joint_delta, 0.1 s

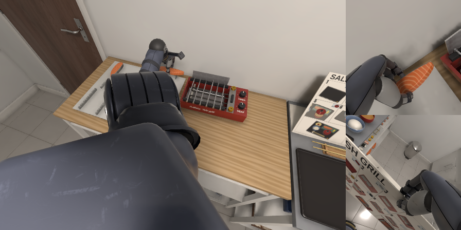R joints -4 124 7 125 93 -68 85, 417 -375 384, -16 14 -98, 73 -65 -21, 0, tips 15 39 124, 21 54 125, 4 50 126, -12 47 121, -27 50 109. L joints -10 32 62 86 27 -71 -3, 268 740 114, 0 1 -100, -61 -79 -1, 21, tips 15 -22 124, 15 -71 126, 6 -44 65, -10 -42 57, -22 -42 52. Torso joints 847. Base. Head 73 56. Camera 72 68 696, 17 53 -83, 95 -30 0

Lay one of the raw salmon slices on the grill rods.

R500500501499501500498500t498517494i499490496m500496498r500498499l500500500 L515511481567481427551485t501494499i501507499m500500500r500501500l500500500 B500500500 E500500
